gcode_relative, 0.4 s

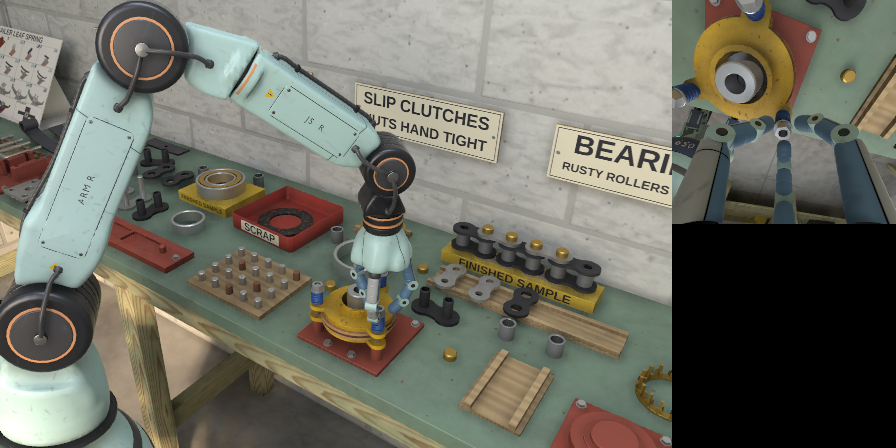R 336 -288 114, 1 -1 -100, -22 -98 1, 27, tips 0 -21 147, 19 11 147, -19 11 146. Base. Camera -337 -685 707, 71 51 -49, 59 -81 0

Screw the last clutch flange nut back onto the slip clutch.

G91 G1 X0.1 Y0.7 Z0.3 A0.2 B0.2 C50.8 S27.3
